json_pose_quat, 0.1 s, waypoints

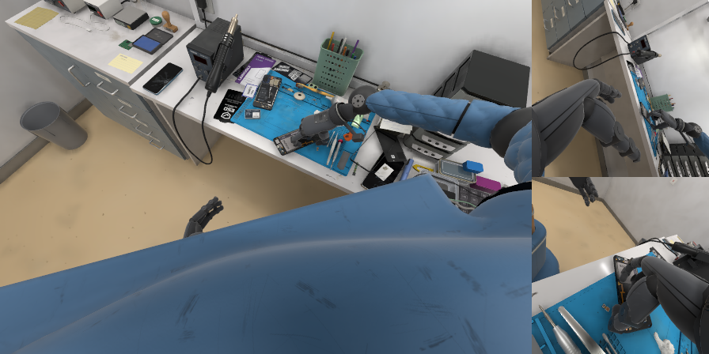R 445 -256 760, 0 1 -100, 34 94 1, 29, tips 17 15 108, 27 78 109, 6 44 75, -13 40 67. L 266 69 787, 24 -97 8, -91 -19 37, 96, tips 17 13 122, 29 -106 124, 6 -107 125, -18 -107 121. Head -15 66. Camera 104 -16 1370, 39 -10 -91, -26 -97 0
{"right": {"position": [0.445, -0.256, 0.760], "rotation": [0.000, -0.173, -0.985, -0.005], "gripper": 0.029, "thumb": [0.017, 0.015, 0.108], "index": [0.027, 0.078, 0.109], "middle": [0.006, 0.044, 0.075], "ring": [-0.013, 0.040, 0.067]}, "left": {"position": [0.266, 0.069, 0.787], "rotation": [0.555, 0.604, -0.311, 0.481], "gripper": 0.096, "thumb": [0.017, 0.013, 0.122], "index": [0.029, -0.106, 0.124], "middle": [0.006, -0.107, 0.125], "ring": [-0.018, -0.107, 0.121]}, "head": [-0.262, 1.154]}

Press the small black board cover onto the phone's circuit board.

{"right": {"position": [0.444, -0.257, 0.758], "rotation": [0.001, -0.172, -0.985, -0.002], "gripper": 0.030, "index": [0.027, 0.077, 0.109], "middle": [0.006, 0.044, 0.074]}, "head": [-0.278, 1.153]}
